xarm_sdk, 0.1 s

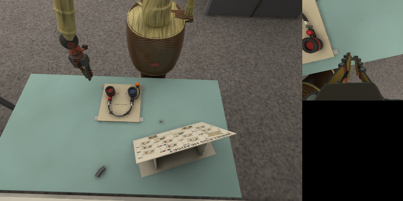R 276 -416 82, 1 -1 -100, -19 -98 1, 12. Base. Camera 859 -20 887, -47 1 -88, -3 100 2
arm.set_servo_cartesian([275.8, -416.0, 82.2, 179.6, -0.5, -10.9])
arm.set_gripper_position(78)
base.move(0.0, 0.0, 0.0)

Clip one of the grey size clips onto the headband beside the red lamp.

arm.set_servo_cartesian([298.5, -397.0, 106.7, 179.6, 0.1, -8.9])
arm.set_gripper_position(0)
